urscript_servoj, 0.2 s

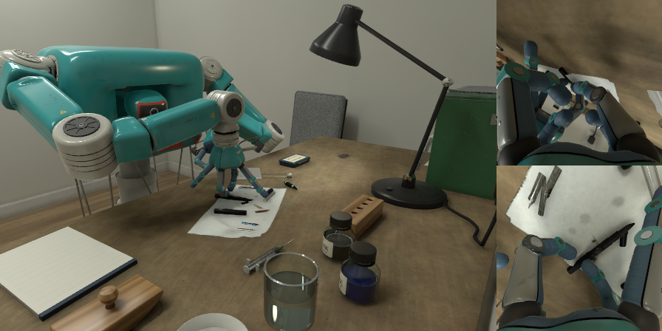R joints 72 16 -59 91 68 -100 149, 418 11 11, -1 4 -100, 39 -92 -4, 13, tips 0 -13 111, 93 0 112, 0 13 112, -96 0 108. L joints 38 32 -55 144 -162 91 -133, 348 50 37, 54 -46 -70, -55 44 -71, 6, tips 0 0 123, 20 0 91, 0 -19 91, -19 0 91. Torso joints 310. Camera 930 -500 315, -63 72 -31, 75 66 -1
servoj([1.2631, 0.2844, -1.0341, 1.5892, 1.1926, -1.7467, 2.5968]) # right
rq_move(228) # right
set_thumb([0.000, -0.013, 0.111]) # right
set_index([0.093, 0.000, 0.112]) # right
set_middle([0.000, 0.013, 0.112]) # right
set_ring([-0.096, 0.000, 0.108]) # right
servoj([0.6644, 0.5669, -0.9596, 2.5125, -2.8194, 1.5802, -2.3298]) # left
rq_move(243) # left
set_thumb([0.000, 0.000, 0.123]) # left
set_index([0.020, 0.000, 0.091]) # left
set_middle([0.000, -0.019, 0.091]) # left
set_ring([-0.019, 0.000, 0.091]) # left
set_torso([0.310])

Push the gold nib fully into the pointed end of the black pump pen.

servoj([1.2660, 0.2849, -1.0294, 1.5924, 1.1973, -1.7515, 2.5995]) # right
rq_move(221) # right
set_index([0.095, 0.000, 0.109]) # right
set_middle([0.000, 0.017, 0.114]) # right
set_ring([-0.097, 0.000, 0.108]) # right
set_thumb([0.000, 0.001, 0.124]) # left
set_middle([0.000, -0.020, 0.091]) # left
set_ring([-0.020, 0.000, 0.091]) # left
